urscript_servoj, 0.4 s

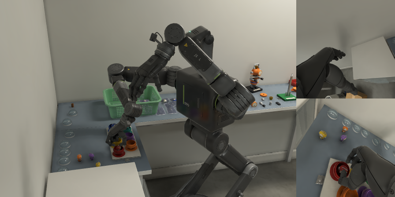R joints 95 42 -110 123 -128 87 -56, 423 -173 56, -6 10 -99, 81 -58 -11, 12, tips 19 27 107, 18 65 107, 7 44 66, -10 42 59, -22 41 53. L joints 129 36 -73 81 86 -105 44, 484 199 517, 0 0 -100, -100 0 0, 96, tips 15 12 123, 21 -106 124, 4 -106 125, -13 -107 122, -28 -104 102. Torso joints 272. Base. Camera 1013 1034 952, -49 -76 -42, -84 54 0
servoj([1.6529, 0.7335, -1.9209, 2.1495, -2.2309, 1.5240, -0.9769]) # right
rq_move(222) # right
set_thumb([0.019, 0.027, 0.107]) # right
set_index([0.018, 0.065, 0.107]) # right
set_middle([0.007, 0.044, 0.066]) # right
set_ring([-0.010, 0.042, 0.059]) # right
set_little([-0.022, 0.041, 0.053]) # right
servoj([2.2447, 0.6370, -1.2757, 1.4181, 1.5049, -1.8408, 0.7713]) # left
rq_move(0) # left
set_thumb([0.015, 0.012, 0.123]) # left
set_index([0.021, -0.106, 0.124]) # left
set_middle([0.004, -0.106, 0.125]) # left
set_ring([-0.013, -0.107, 0.122]) # left
set_little([-0.028, -0.104, 0.102]) # left
set_torso([0.272])
set_base([0.000, 0.000, 0.0000])

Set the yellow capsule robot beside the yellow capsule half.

servoj([1.6537, 0.5418, -1.8837, 1.8511, -2.1791, 1.5398, -1.0450]) # right
rq_move(223) # right
set_thumb([0.018, 0.028, 0.107]) # right
set_index([0.017, 0.066, 0.107]) # right
set_middle([0.007, 0.044, 0.074]) # right
set_ring([-0.010, 0.039, 0.064]) # right
set_little([-0.022, 0.041, 0.058]) # right
